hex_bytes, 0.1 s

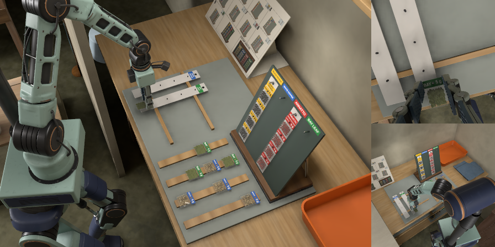R -178 1228 1025, 1 100 0, 37 -1 -93, 36. Base. Camera 1303, -2 80 60, 100 3 0

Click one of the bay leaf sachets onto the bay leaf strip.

7FC7EB80F800800800C69800800800
